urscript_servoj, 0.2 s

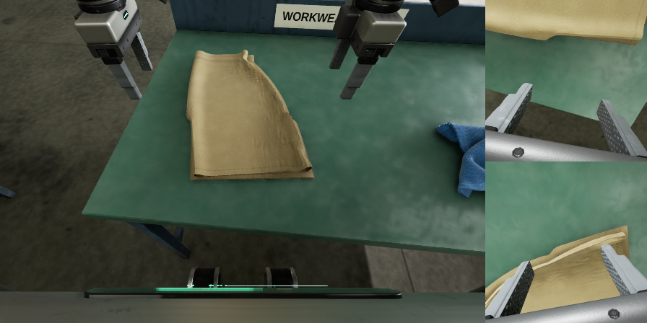R joints 97 43 -89 96 -84 94 -37, 468 -191 387, 0 2 -100, -100 0 0, 80. L joints 109 43 -105 96 -76 86 -39, 466 198 386, 0 -2 -100, -100 0 0, 78. Torso joints 365. Base. Head 0 57. Camera 110 0 643, 54 0 -84, 0 -100 0
servoj([1.6980, 0.7544, -1.5566, 1.6722, -1.4574, 1.6444, -0.6507]) # right
rq_move(69) # right
servoj([1.9034, 0.7556, -1.8401, 1.6767, -1.3194, 1.4972, -0.6860]) # left
rq_move(75) # left
set_torso([0.365])
set_base([0.000, 0.000, 0.0000])
set_head([0.0014, 1.0014])

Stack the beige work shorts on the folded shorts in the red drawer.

servoj([1.6592, 0.6287, -1.5543, 1.5405, -1.4718, 1.5997, -0.6689]) # right
rq_move(76) # right
servoj([1.8478, 0.6590, -1.8254, 1.5589, -1.3158, 1.4563, -0.6964]) # left
set_base([0.000, 0.000, 0.0002])
set_head([0.0034, 1.0004])
